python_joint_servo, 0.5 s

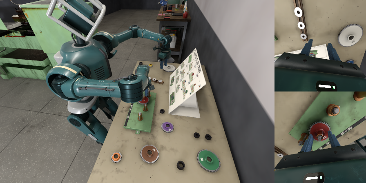R joints 100 9 -109 106 -85 71 126, 350 28 59, 0 0 -100, -51 -86 0, 50. L joints 92 66 -92 98 -89 89 5, 460 360 112, 1 0 -100, 46 89 0, 50. Torso joints 392. Base. Camera 464 -624 687, -17 73 -66, 98 20 -3
right.servo_j([1.742, 0.151, -1.895, 1.855, -1.489, 1.239, 2.193])
right.gripper.move(0.050)
left.servo_j([1.609, 1.150, -1.611, 1.712, -1.557, 1.558, 0.082])
left.gripper.move(0.050)
torso.move(0.392)
base.move(0.000, 0.000, 0.000)

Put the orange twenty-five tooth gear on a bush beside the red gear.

right.servo_j([1.860, 0.419, -1.877, 2.095, -1.429, 1.283, 2.195])
left.servo_j([1.609, 1.151, -1.611, 1.713, -1.557, 1.557, 0.082])
